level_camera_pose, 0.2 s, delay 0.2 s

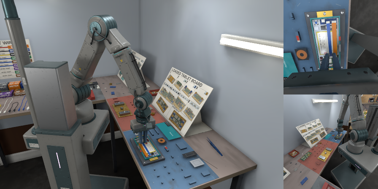R 3 598 772, -1 100 3, -93 1 -37, 10. Base. Camera 636, 0 41 91, 100 0 0
R501649443499600503407501463010 B500500500

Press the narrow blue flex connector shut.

R505650433500600501407500464001
